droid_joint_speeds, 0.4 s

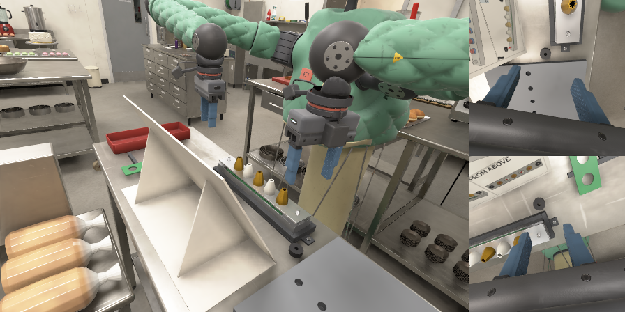R joints 107 33 -103 125 -81 79 -85, 572 -9 1020, 0 0 -100, -8 -100 0, 44. L joints 127 73 -123 133 99 -85 133, 548 358 1037, 0 0 -100, -97 24 0, 70. Torso joints 642. Camera 888 602 1273, -50 -73 -47, -84 53 7

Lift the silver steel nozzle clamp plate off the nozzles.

[-0.08, 0.17, -0.22, 0.18, -0.25, -0.15, 1.36, 0.60, -0.15, -0.20, 0.04, 0.11, -0.06, 0.16, -1.54, 0.37, 0.000]
